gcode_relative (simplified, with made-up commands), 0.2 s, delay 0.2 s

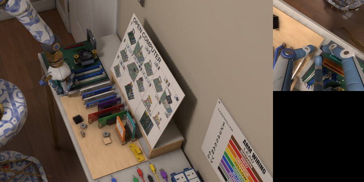R 396 55 40, 10 -17 -98, 1 99 -17, 22, tips 0 -19 146, 16 10 147, -17 9 146. Base. Camera 121 -1083 1516, 29 55 -78, 91 -40 6

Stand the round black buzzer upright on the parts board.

G91 G1 X-0.5 Y-1.7 Z-8.8 A-0.1 B0.2 C0.0 S22.5
